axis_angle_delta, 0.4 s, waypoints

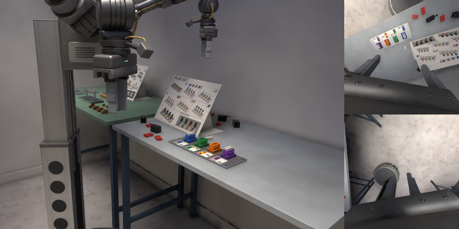R 198 -597 341, 0 1 -100, -44 -90 -1, 28. L 524 58 425, 0 0 -100, 0 100 0, 110. Base. Camera 271 -1267 503, 8 96 -26, 100 -8 2

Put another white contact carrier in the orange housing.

right position: 0.0 0.0 0.1; rotation: -0.14 0.00 0.99 0.5
left position: 0.0 0.1 -0.1; rotation: -0.99 -0.14 -0.07 0.1
base: 0.0 0.0 -9.4
